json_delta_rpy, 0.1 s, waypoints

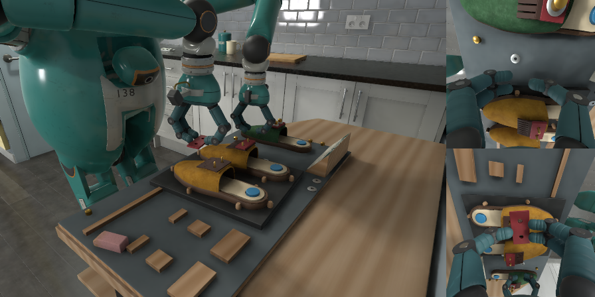R 422 -77 949, -3 2 -100, -99 -14 3, 22, tips 0 -20 129, 12 19 130, -12 19 130. L 395 194 876, -1 1 -100, 100 3 -1, 23, tips 0 21 129, 12 -20 131, -12 -19 130. Base. Camera 778 -489 1192, -53 73 -43, 81 58 0

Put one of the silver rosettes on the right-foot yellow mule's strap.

{"right": {"position": {"x": 20.7, "y": 31.2, "z": -7.1}, "rotation": {"roll": 0.1, "pitch": -2.0, "yaw": -7.5}, "grip": 0.14, "thumb": {"thumb_x": 0.0, "thumb_y": 2.3, "thumb_z": -0.9}, "index": {"index_x": 0.0, "index_y": -1.1, "index_z": -0.3}, "middle": {"middle_x": 0.0, "middle_y": -1.5, "middle_z": -0.6}}, "left": {"position": {"x": -11.6, "y": 20.1, "z": -30.5}, "rotation": {"roll": -0.4, "pitch": -0.2, "yaw": 0.0}, "thumb": {"thumb_x": 0.0, "thumb_y": -0.3, "thumb_z": 0.1}, "index": {"index_x": 0.0, "index_y": -0.4, "index_z": -0.1}, "middle": {"middle_x": 0.0, "middle_y": -0.1, "middle_z": -0.1}}, "base": {"forward": 0.4, "left": 0.0, "turn_left": 0.0}}
